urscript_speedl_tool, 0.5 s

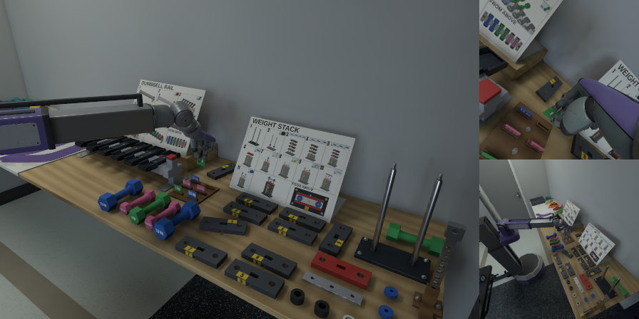R -137 492 1099, 1 100 0, 54 0 84, 0, tips 15 39 122, 23 54 121, 6 53 123, -8 28 65, -17 31 57. Base. Camera 630, 1 41 91, 100 -2 0

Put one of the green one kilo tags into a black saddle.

speedl(in_tool([0.240, -0.087, -0.074, 0.00, -0.05, 0.01]), a=5)
rq_move(255)
set_thumb([0.000, 0.000, 0.000])
set_index([0.000, 0.000, 0.000])
set_middle([0.000, 0.000, 0.000])
set_ring([0.000, 0.000, 0.000])
set_little([0.000, 0.000, 0.000])
set_base([0.000, 0.000, 0.000])
